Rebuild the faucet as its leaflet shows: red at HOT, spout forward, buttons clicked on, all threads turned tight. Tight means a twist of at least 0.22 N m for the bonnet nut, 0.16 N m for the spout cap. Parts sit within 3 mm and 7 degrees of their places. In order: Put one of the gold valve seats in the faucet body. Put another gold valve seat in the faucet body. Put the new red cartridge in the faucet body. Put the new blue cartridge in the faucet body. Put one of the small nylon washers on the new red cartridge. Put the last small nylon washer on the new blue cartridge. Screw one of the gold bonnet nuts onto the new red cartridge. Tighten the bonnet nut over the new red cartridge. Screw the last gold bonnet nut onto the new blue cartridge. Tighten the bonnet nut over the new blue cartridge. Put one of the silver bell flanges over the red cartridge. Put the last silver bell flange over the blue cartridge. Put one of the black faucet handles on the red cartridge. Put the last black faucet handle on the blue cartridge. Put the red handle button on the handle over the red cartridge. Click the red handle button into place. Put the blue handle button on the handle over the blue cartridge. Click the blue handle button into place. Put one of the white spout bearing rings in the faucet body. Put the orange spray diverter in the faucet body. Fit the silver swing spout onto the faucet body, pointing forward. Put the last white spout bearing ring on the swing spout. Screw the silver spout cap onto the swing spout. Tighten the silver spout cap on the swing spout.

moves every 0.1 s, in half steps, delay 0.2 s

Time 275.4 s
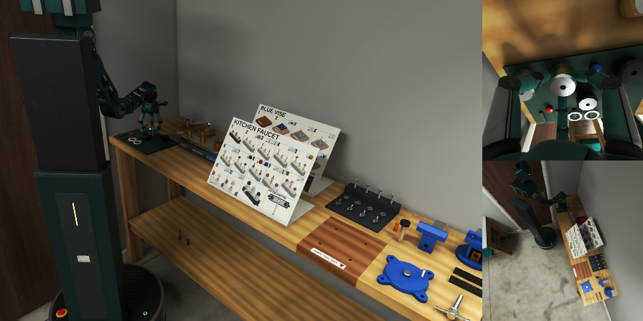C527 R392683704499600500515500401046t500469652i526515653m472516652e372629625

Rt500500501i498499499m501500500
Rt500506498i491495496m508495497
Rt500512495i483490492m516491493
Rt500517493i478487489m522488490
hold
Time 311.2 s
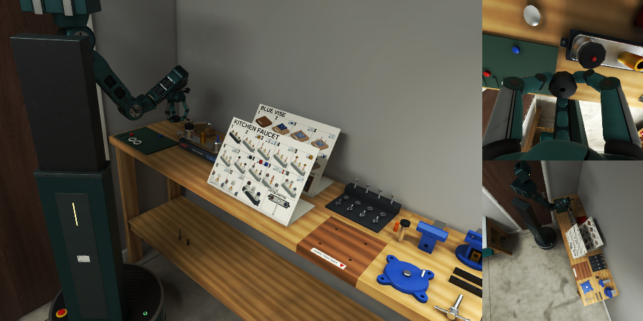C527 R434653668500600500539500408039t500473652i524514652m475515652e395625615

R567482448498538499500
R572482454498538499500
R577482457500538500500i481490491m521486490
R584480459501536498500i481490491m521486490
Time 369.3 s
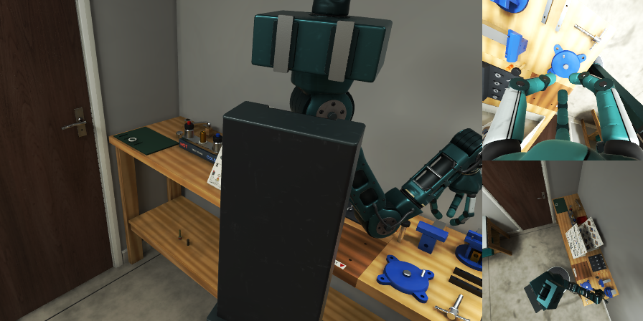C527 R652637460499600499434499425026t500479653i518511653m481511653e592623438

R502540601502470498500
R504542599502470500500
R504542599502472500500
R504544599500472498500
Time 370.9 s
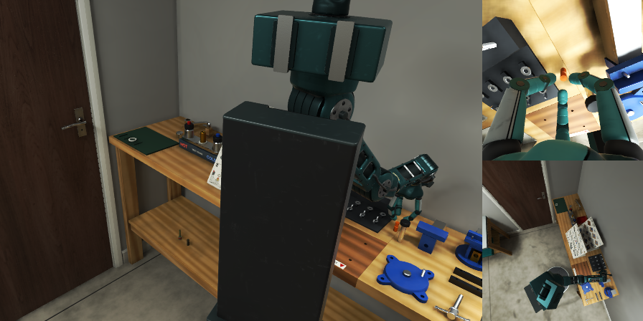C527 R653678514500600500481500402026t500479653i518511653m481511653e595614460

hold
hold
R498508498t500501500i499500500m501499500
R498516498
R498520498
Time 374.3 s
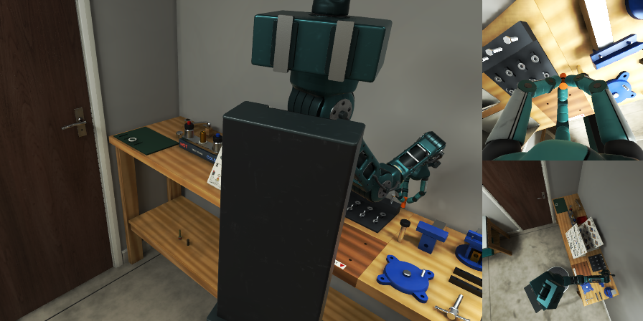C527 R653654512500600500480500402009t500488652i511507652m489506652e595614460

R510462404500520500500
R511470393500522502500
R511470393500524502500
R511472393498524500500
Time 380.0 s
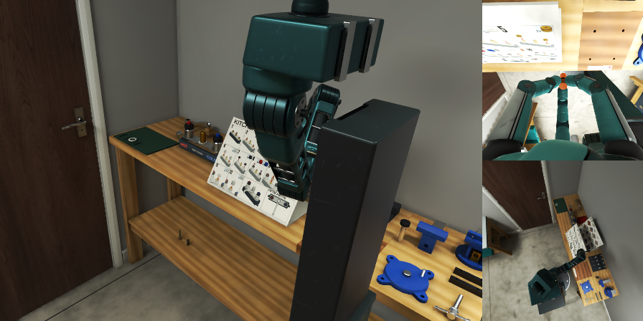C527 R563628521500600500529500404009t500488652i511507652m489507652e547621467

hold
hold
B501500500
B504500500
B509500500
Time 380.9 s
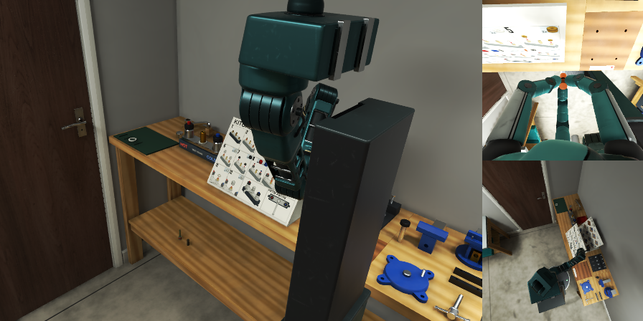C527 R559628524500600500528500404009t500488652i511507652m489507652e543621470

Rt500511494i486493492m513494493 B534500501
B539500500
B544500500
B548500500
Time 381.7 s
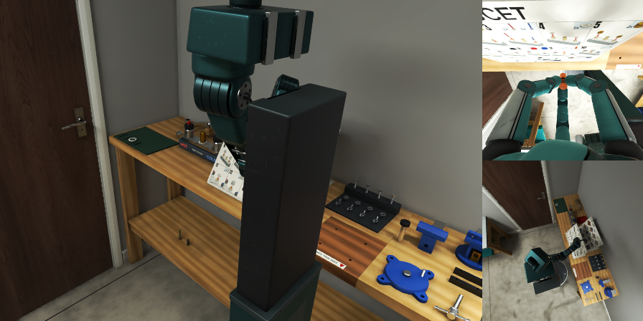C527 R532628548500600500528500404008t500489652i511507652m489507652e516621494

B565500499
B568500499
B570500500
B573500499
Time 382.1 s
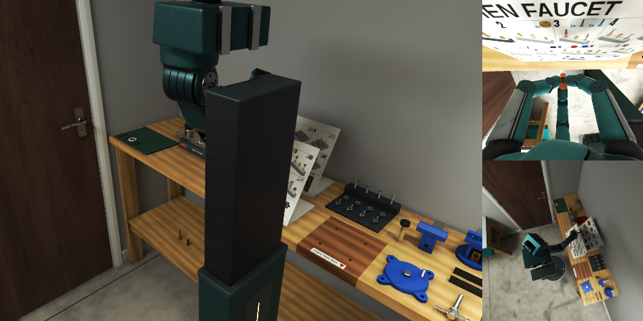C527 R512628566500600500528500404008t500489652i511507652m489507652e495621512

B574500499
B575500499
Ri486493492m513494493 B575500499
Ri486493492m513494493 B577500499
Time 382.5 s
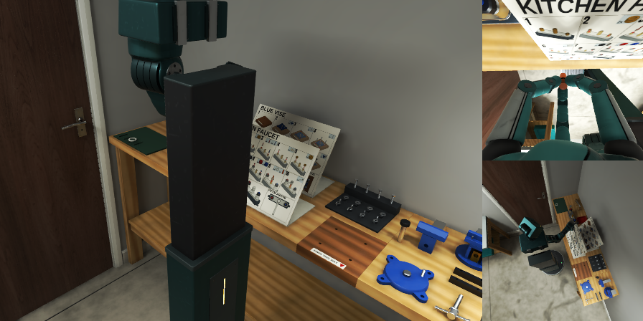C527 R488628586500600500528500404008t500489652i511507652m489507652e472621532

Ri486493492m513494493 B577500499
Ri486493492m513494493 B577500499
Ri486493492m513494493 B576500499
Ri486493492m513494493 B576500499
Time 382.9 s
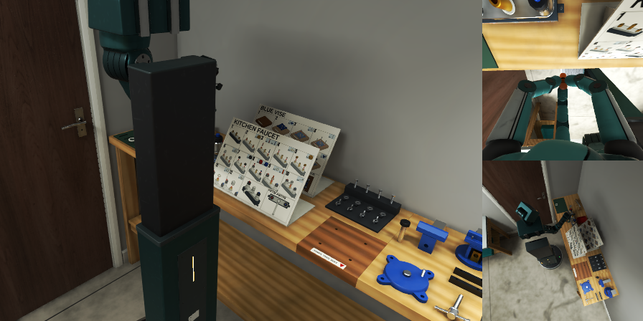C527 R464628608500600500528500404008t500489652i511507652m489507652e447621553

Ri486493492m513494493 B574500499
Ri486493492m513494493 B573500499
Ri486493492m513494493 B571500500
Ri486493492m513494493 B569500500
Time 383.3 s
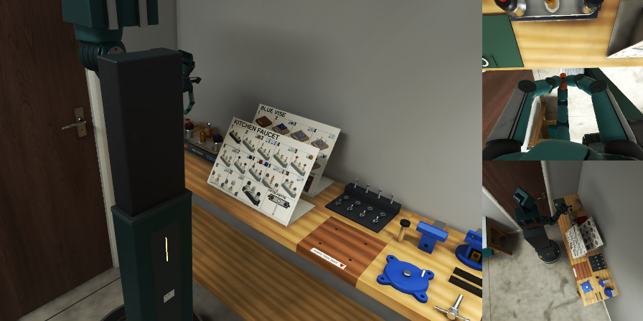C527 R440628629500600500527500404008t500489652i511507652m489507652e424621574

Ri486493492m513494493 B566500499
Ri486493492m513494493 B563500499
Ri486493492m513494493 B560500499
Ri486493492m513494493 B557500499
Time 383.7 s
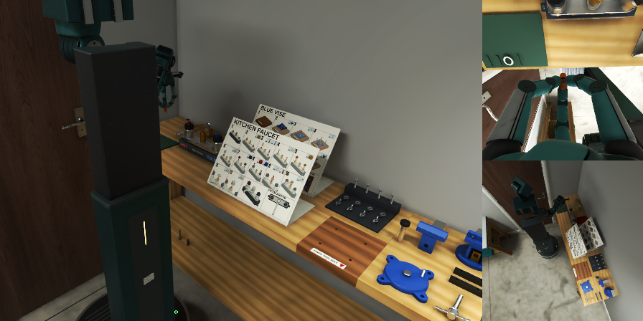C527 R419628647500600500527500404008t500489652i511507652m489507652e403621593

Ri486493492m513494493 B553500499
Ri486493492m513494493 B549500500
Ri486493492m513494493 B545500500
Ri486493492m513494493 B541500500
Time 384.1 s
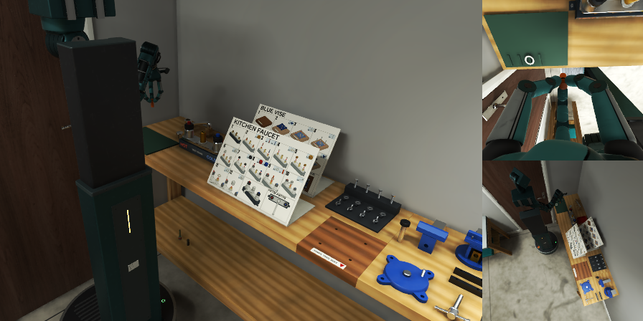C527 R402628662500600500527500404008t500489652i511507652m489507652e386621608

Ri486493492m513494493 B536500499
Ri486493492m513494493 B531500499
Ri486493492m513494493 B526500500
Ri486493492m513494493 B522500500
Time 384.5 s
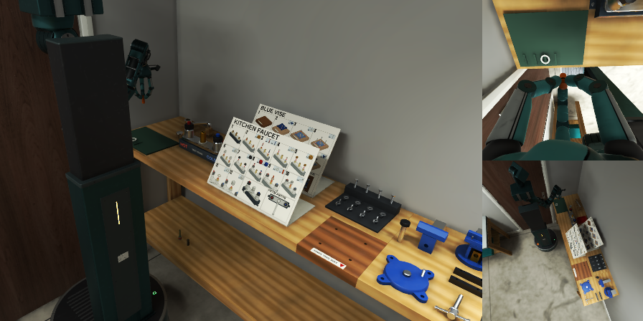C527 R390628673500600500527500404008t500489652i511507652m489507652e374621619

Ri486493492m513495493 B517500500
Ri486493492m513495493 B511500500
Ri486493492m513495493 B505500500
Ri485493492m513495493
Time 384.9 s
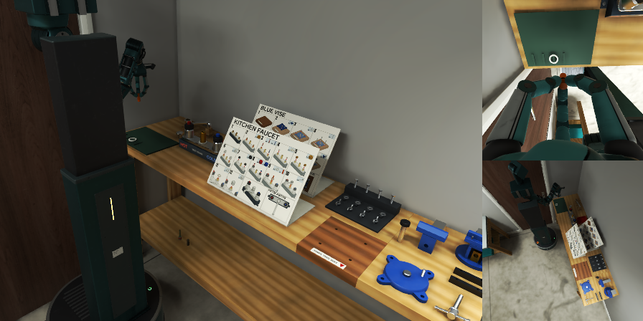C527 R385628678500600500527500404009t500489652i511507652m489507652e368621624

Ri485493492m513495493
Ri485493492m513495493
Ri485493492m513495493
Ri485493492m513495493
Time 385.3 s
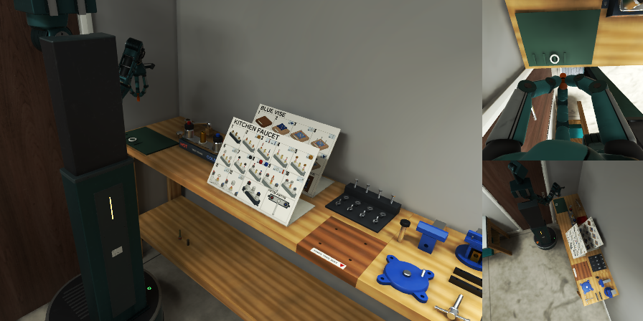C527 R385628678500600500527500404008t500489652i511507652m489507652e368621624

Ri485493492m513495493
Ri485493492m513495493
Ri485493491m513495493
Ri485494491m513495493
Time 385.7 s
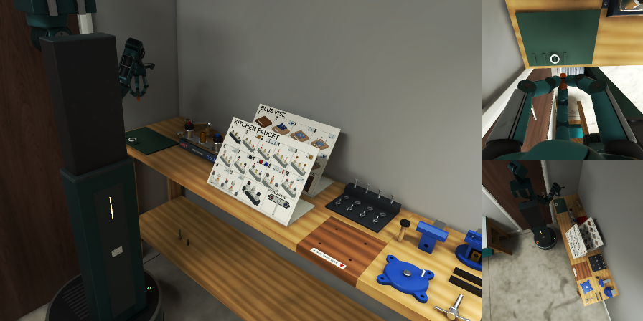C527 R385628678500600500527500404009t500489652i511507652m489507652e368621624

Ri485494491m513495493
Ri486494492m513495493
Ri486494492m513495493 B500500496
Ri486494492m513495493 B501500490
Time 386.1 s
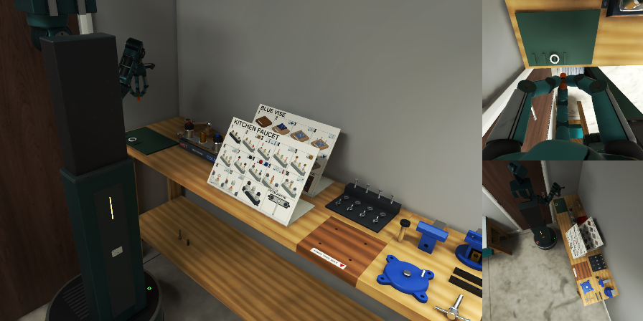C527 R385628678500600500527500404008t500489652i511507652m489507652e368621624

Ri485494492m513495493 B502500481
Ri485494492m513495493 B503500474
Ri485494492m513495493 B504500466
R502500500i485494492m513495493 B505500460
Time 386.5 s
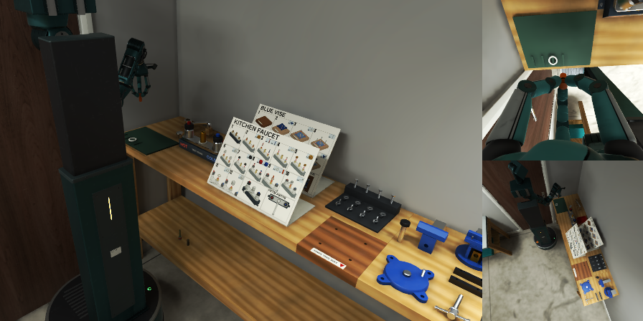C527 R390628677500600500522500403008t500489652i511507652m489507652e370621624

Ri485494492m513495493 B506500453
Ri485494492m513495493 B507500447
Ri485494492m514495493 B507500441
Ri485494492m514495493 B508500436
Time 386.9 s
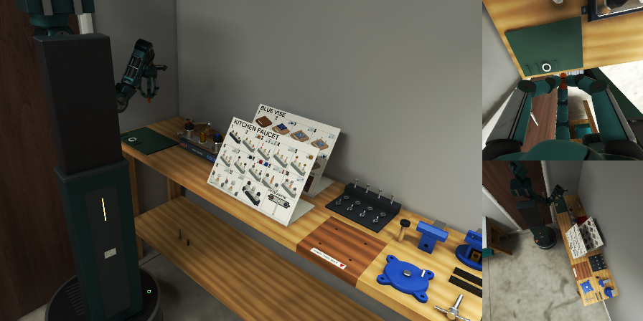C527 R403628673500600500509500400008t500489652i511507652m489507652e376621623

Ri485494492m514495493 B508500431
Ri485494492m514495493 B509499426
Ri485494492m514495493 B509499423
R502500499i485494492m514495493 B510499420
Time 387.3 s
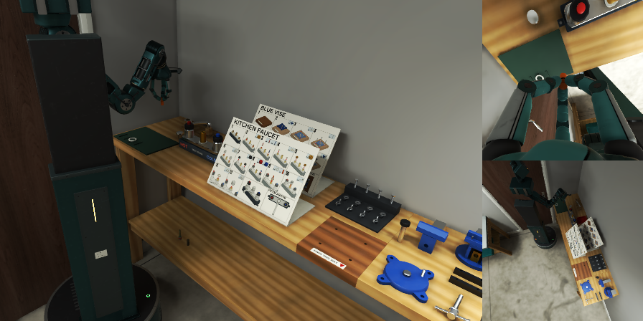C527 R421628664500600500489500401008t500489652i511507652m489507652e385621620

Ri485494492m514495493 B510499417
Ri485494492m514495493 B511499415
Ri485494492m514495493 B511499414
Ri485494492m514495493 B511499413
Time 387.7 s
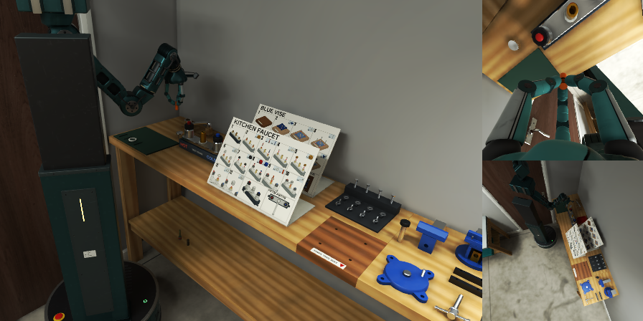C527 R440628649500600500466500406008t500489652i511507652m489507652e394621615

Ri485494492m514495493 B510499413
Ri485494492m514495493 B510499415
Ri485494492m514495493 B510499416
Ri485494492m514495493 B510499418
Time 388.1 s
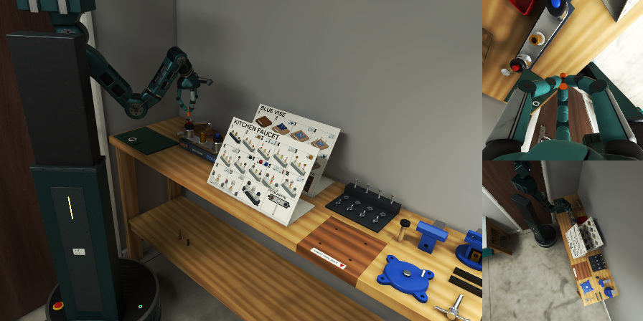C527 R455628629500600500443500418008t500489652i511507652m489507652e403621608

Ri485494492m514495493 B510499421
Ri485494492m514495493 B509499425
Ri485494492m514495493 B508499429
Ri485494492m514495493 B508499434
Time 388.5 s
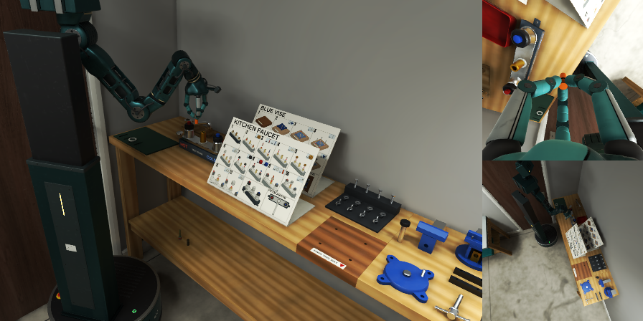C527 R465628607500600500425500433008t500489652i511507652m489507652e409621599

Ri485494492m514495493 B508499440
R500500502i485494492m514495493 B507499445
Ri485495492m514495493 B506499451
Ri485495492m514495493 B505499457
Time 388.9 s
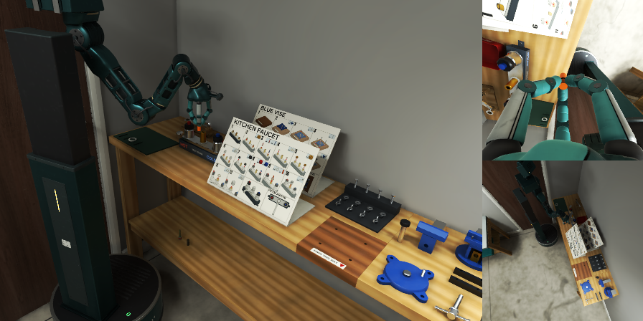C527 R468628589500600500415500448008t500489652i511507652m489507652e412621591

Ri485495492m514495493 B504499465
Ri485495492m514495493 B503500472
Ri485495492m514495493 B502500478
Ri485495492m514495493 B501500485
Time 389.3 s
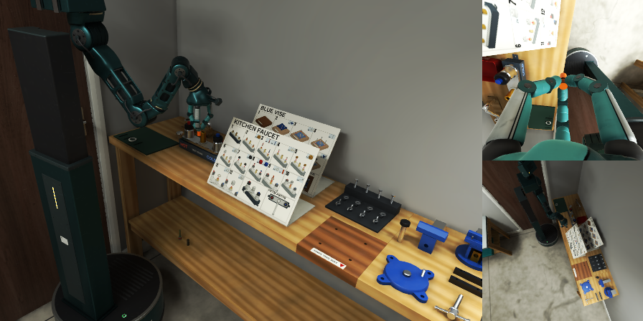C527 R469628579500600500409500458008t500489652i511507652m489507652e413621587

R500500502i485495492m514495493
Ri485495492m514495493
Ri485495492m514495493
Ri485495492m514495493
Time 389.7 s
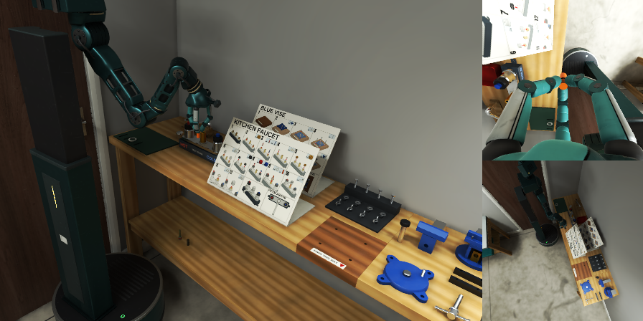C527 R469628576500600500408500460008t500489652i511507652m489507652e413621585

Ri485495492m514495493
Ri485495492m514495493
Ri485495492m514495493
Ri485495492m514495493
Ri485495492m514495493
Ri485495492m514495493
Ri485495492m514495493
R500498500500504500500i485495492m514495493
R500496500500514500500i485495492m514495493
R500492502500524500500i485495492m514495493
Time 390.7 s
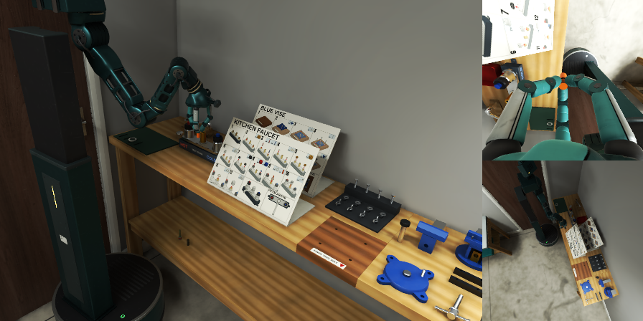C527 R469628576500600500408500460008t500489652i511507652m489507652e413621585

R500492504500532500500i485495492m514495493
R503492510500530500500i485495492m514495493
R505496522500518500500i485495492m514495493
R510502542500504500500i485495492m514495493
